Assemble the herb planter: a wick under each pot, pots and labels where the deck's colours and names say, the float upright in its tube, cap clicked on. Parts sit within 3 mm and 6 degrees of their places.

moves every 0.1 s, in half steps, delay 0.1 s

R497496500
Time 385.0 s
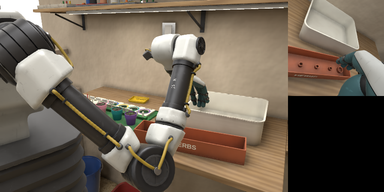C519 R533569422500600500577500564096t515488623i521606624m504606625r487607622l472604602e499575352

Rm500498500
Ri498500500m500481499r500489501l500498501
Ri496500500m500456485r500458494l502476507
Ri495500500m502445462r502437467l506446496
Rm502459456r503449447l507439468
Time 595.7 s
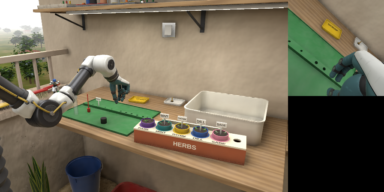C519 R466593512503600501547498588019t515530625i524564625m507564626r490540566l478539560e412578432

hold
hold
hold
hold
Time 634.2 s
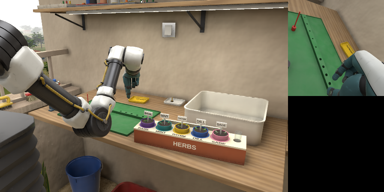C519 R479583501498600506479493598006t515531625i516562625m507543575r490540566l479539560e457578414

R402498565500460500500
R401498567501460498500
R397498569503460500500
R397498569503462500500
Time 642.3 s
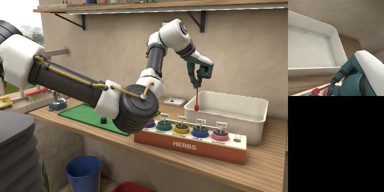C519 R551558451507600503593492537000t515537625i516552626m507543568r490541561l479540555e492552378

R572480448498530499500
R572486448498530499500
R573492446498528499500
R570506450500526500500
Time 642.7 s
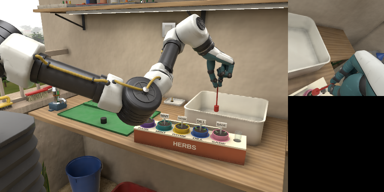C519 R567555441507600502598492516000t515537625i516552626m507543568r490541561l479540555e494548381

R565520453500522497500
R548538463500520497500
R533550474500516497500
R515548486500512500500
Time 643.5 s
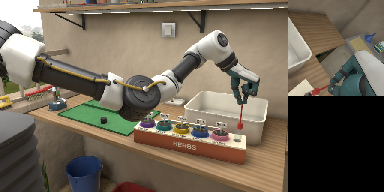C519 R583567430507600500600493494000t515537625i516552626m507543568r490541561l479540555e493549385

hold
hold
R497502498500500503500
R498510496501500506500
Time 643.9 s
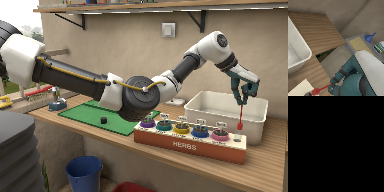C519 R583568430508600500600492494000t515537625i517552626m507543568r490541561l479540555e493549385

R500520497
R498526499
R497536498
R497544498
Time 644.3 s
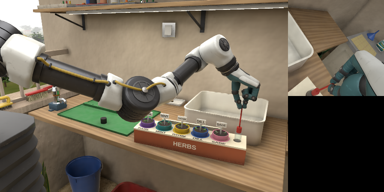C519 R583572430505600500600495494000t515537625i517552626m507543568r490541561l479540555e493550386

R497548498
R496548499
R496548499
R496548499
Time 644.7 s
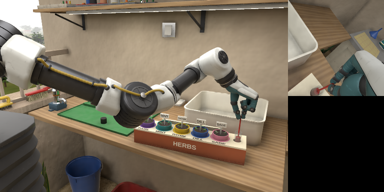C519 R583582429505600500600495494000t515537625i516552626m507543568r490541561l479540555e491553385

R497540498
R497532498
R496516499
hold
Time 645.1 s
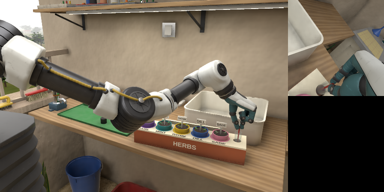C519 R583591429505600500600495494000t515537625i516552626m507543568r490541561l479540555e489556385

hold
hold
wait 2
R497494498
hold
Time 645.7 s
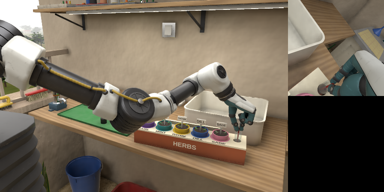C519 R583592430505600500600495494000t515537625i516552626m507543568r490541561l479540555e489557385

hold
hold
R496494499t501504499i500499500
R496492499t500499500i500501500
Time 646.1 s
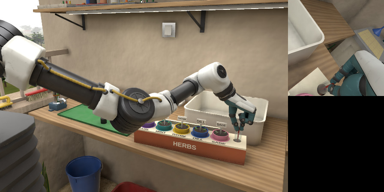C519 R583592429505600500600495494000t515537625i516552626m507543568r490541561l479540555e489557385

Rt500498500i500502500
Rt500496500i500504500
Rt500493499i498513500m500500502r500500501l500500501
Rt500493499i497517500m500500503r500500502l500500502
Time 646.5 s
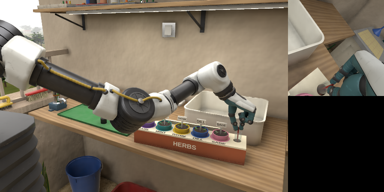C519 R583591430505600500600495494000t515533625i517552626m507543569r490541561l479540555e489556385

Rt500498500i498510500m500500504l500499503
Rt500502500i500501499r500500502
Rm500500502r499500502l500499502
R496486499502498501500i501496499m500500502
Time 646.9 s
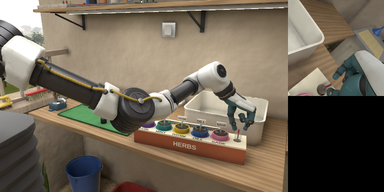C519 R583591430505600500600495494008t515530625i515564626m507543573r490541563l479539558e489556385

R492466501502496501500t500501500r500500502l500500501
R479448509500490500500i500499500
R452442522498484499500
R427450536500478500500r500499501
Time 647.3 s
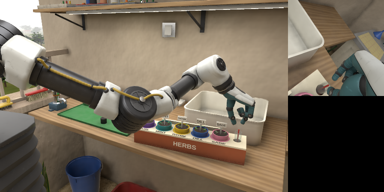C519 R581585431505600501600495498005t515532624i516561625m507543574r490541565l478539559e490555382

R406466549500472500500
R397482554499466502500
R395496558499462502500
R399500555499460502500
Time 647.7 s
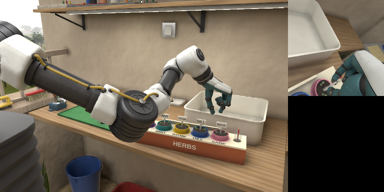C519 R562579441505600501598495519005t515532625i516561625m507543574r490540566l478539559e491555372

R400502554500460503500
R403500553500460503500
R407500551499460502500
R412502550499458502500t500488500i499512500
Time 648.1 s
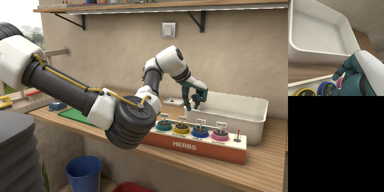C519 R543580452504600502589496545005t515532625i516561625m507543574r490540566l478539559e489556368

R413502549499458502500t500486500i499514500
R416500548499460502500
R417500547499460502500i500505500
R417500547500460500500
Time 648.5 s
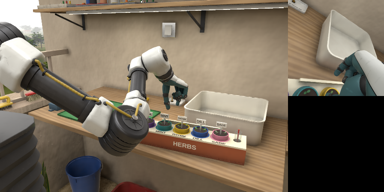C519 R526581461503600501573497568025t515519625i515575625m507543574r490540566l478539559e485564371

R419500545500460500500
R420500543499460502500
R419500545499460502500
R420500546499460502500
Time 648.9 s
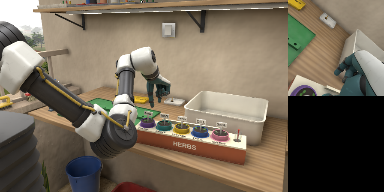C519 R509582470502600501550498586026t515518625i515575625m507543574r490540566l478539559e478572380

R419500545500460500500
R417500547500460500500
R416500546500460500500
R415500547499460502500
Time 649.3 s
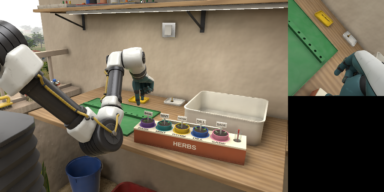C519 R493582480502600502524498597026t515518625i515575625m507543574r490540566l478539559e467580392

R413500546499462502500
R411500549499460502500
R407502551500460500500
R404508552500460500500
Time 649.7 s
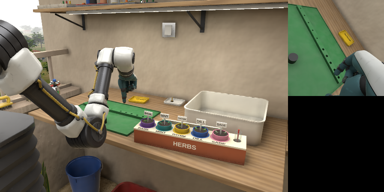C519 R476583489501600501497499600026t515518625i515575625m507543574r490540566l478539559e454583407

R401520552499462502500
R408538550499464502500
R421562542500466500500
R439578530500470500500
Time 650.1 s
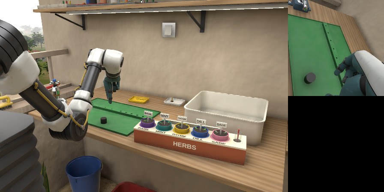C519 R457589500500600500470500595026t515518625i515575625m507543574r490540566l478539559e437584419

R463582518500476500500
R479570509500482500500
R490552503500488500500
R494528501
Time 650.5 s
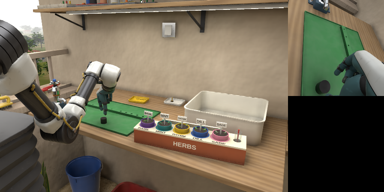C519 R450605504500600500455500589026t515518625i515575625m507543574r490540566l478539559e429585419

hold
hold
hold
R498512496
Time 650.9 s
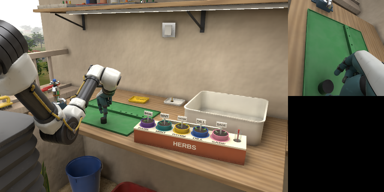C519 R450608504500600500454500589026t515518625i515575625m507543574r490540566l478539559e429586418

R498528496501498498500
R500532497
R498524499t500507500i500495500
R498514499
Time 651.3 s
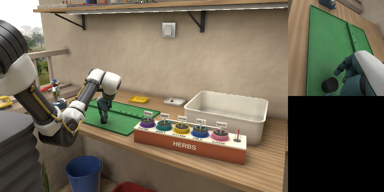C519 R450613504500600500453500588026t515518625i515575625m507543574r490540566l478539559e429587417

Rt500507500i500495500
R498500499t500505500i500495500
Rt500505500i500495500
Rt500504500i500495500
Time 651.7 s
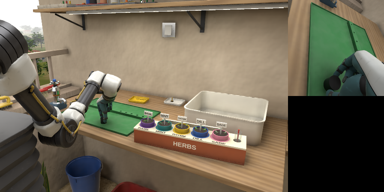C519 R450615504500600500453500588015t515526625i515569626m507543574r490540566l478539559e429587416

Rt500502499i500497499
Rt501506498i501493498m500500498r500500498l501500499
Rt501509498i501491498m500500497r500500497l501500497
Rt501509498i501492498m500500497
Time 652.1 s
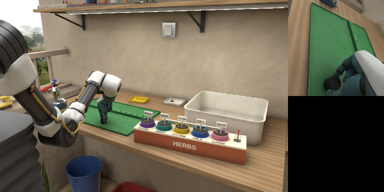C519 R450615504500600500453500588013t515527624i515567625m507543573r490540565l479539559e429587416

Rm500500497r500500497l501500497
Rm500500497r500500497l501501498
R496488499500502500500m500500497l501501498
R496472499m500500497r500500497l500500498
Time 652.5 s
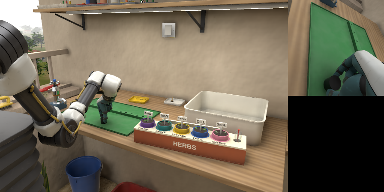C519 R450615504500600500453500589012t515528624i515567625m507543569r490540561l479540555e429587416

R505448496500506500500
R517424490500512500500m500500497r500501497l500500498
R538416481500522500500
R563420471500528500500m500500497l500501498
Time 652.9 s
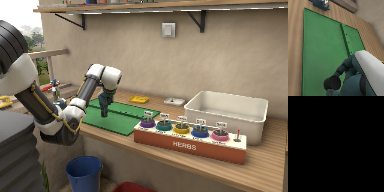C519 R452604503500600500459500591012t515528624i515567625m507544566r491540558l479540553e430586417

R584436462500532500500m500501498r499501499
R596454455500534500500
R601470452500538500500
R600478453500540500500m500501499r500501499l500501499
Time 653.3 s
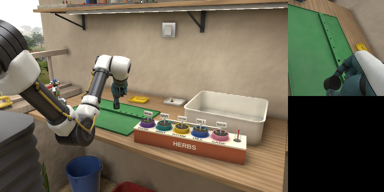C519 R470593495500600500481500598013t515528624i515567625m507544564r490541557l479541551e444585413

R596482455500540500500
R591484455500538500500
R589484455500540500500
R587482457500540500500
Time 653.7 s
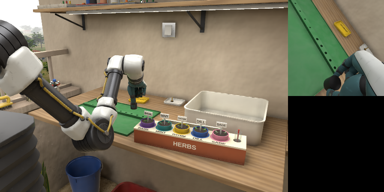C519 R490590486500600500509500600013t515528624i515567625m507545563r490542556l478541551e460582401

R583484456500540500500
R581484455498540499500
R581486455500540497500
R580484457501540498500
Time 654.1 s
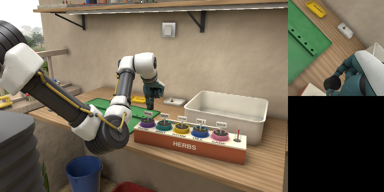C519 R508587477500600500537500593013t515528624i515567625m507545563r490542556l478541551e472577390

R580484454500540500500
R580484454500540500500
R581484452498540499500
R580486449498540499500
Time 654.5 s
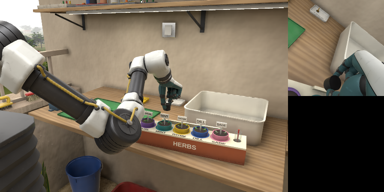C519 R525585468500600500562500579013t515528624i515567625m507545563r490542556l478541551e481569381

R580484449498540499500
R582482448501540498500
R584482447501540498500
R589482441498540499500
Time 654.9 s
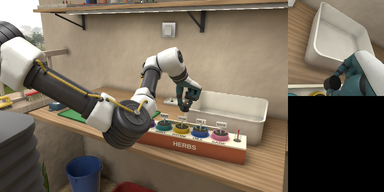C519 R542582457500600500581500558013t515528624i515567625m507545563r490542556l478541551e487562375

R587482440498540499500
R591480435498540499500
R593482431501538498500
R594482430501534498500
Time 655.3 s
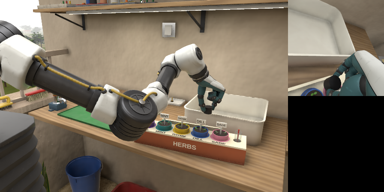C519 R561579445500600500594500534013t515528624i515567625m507545563r490542556l478541551e491555374

R588486435498530499500
R577494444498524499500
R556504459498516499500
R535512471500510497500
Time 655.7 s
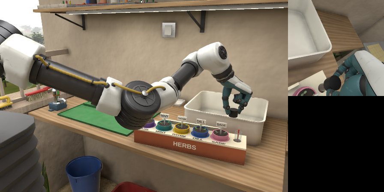C519 R579578432499600500599500514013t515528624i515567625m507545563r490542556l478541551e493551379

R515512486
R502506494498502499500
hold
R496496499
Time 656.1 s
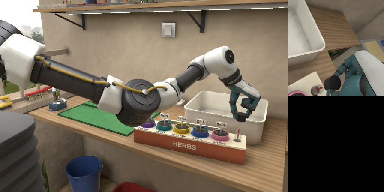C519 R583580430500600500599500511013t515528624i515567625m507545563r490542556l478541551e493550382

R497494498501500498500
hold
hold
R494502498501500496500
